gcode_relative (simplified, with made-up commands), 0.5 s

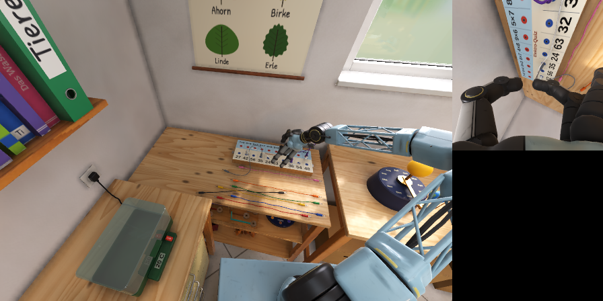R 811 -75 187, 51 39 -76, -86 28 -43, 17, tips 0 -21 158, 30 124 157, 0 19 160, -30 122 159. Base. Camera 20 206 933, 70 4 -72, 5 -100 0

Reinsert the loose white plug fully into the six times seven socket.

G91 G1 X-14.8 Y-50.8 Z0.8 A-27.0 B5.9 C22.5 S17.1
